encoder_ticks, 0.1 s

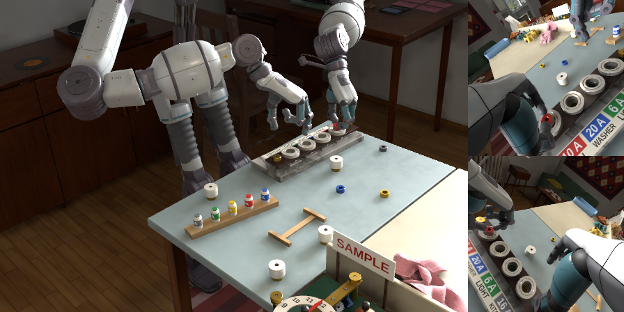R joints 43 49 -54 128 29 -73 45, 539 -115 922, 1 0 -100, 94 34 1, 48, tips 21 11 153, 21 105 154, 8 54 93. L joints 49 49 -68 119 26 -60 53, 554 95 846, -1 -7 -100, -94 34 -1, 7, tips 24 -37 134, 27 -74 136, 9 -55 81. Torso joints 550. Base. Camera 1503 -1176 1673, -65 57 -51, 68 73 -6
2532,2605,1438,3499,2373,1220,2560,48,21,11,153,21,105,154,8,54,93,2604,2609,1272,3404,2342,1369,2648,7,24,-37,134,27,-74,136,9,-55,81,550,0,0,2048

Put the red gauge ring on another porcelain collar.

2532,2605,1438,3499,2373,1220,2560,48,22,11,153,22,105,154,8,54,93,2599,2607,1273,3397,2341,1378,2649,0,25,-42,132,28,-70,134,9,-54,82,550,0,0,2048
